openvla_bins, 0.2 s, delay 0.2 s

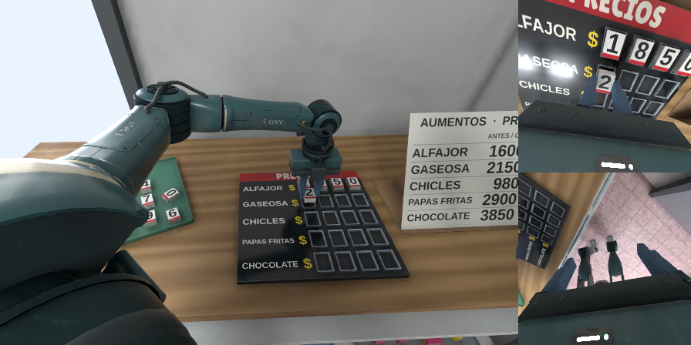R 335 108 239, 0 76 64, 76 42 -49, 110. L 130 48 645, 1 76 65, 100 -4 3, 27. Base. Head 40 40. Camera 510, 0 -77 -64

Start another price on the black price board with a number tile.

128 128 128 128 128 128 255 128 132 132 128 128 128 2 128 128 128 128 128
